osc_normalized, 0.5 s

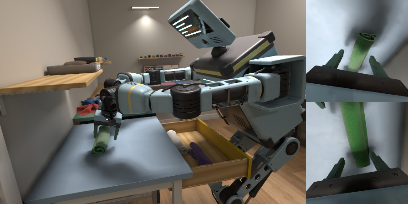R 704 -123 822, 24 8 -97, 97 0 24, 77. L 703 21 821, 23 -26 -94, 97 0 24, 78. Base. Camera 614 795 1162, -17 -95 -25, -98 19 -5

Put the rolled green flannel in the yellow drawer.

[0.108, 0.003, -0.032, 0.000, 0.000, 0.000, -0.40, 0.114, -0.030, -0.034, -0.014, 0.015, -0.001, -0.41, 0.000, 0.000, 0.000]
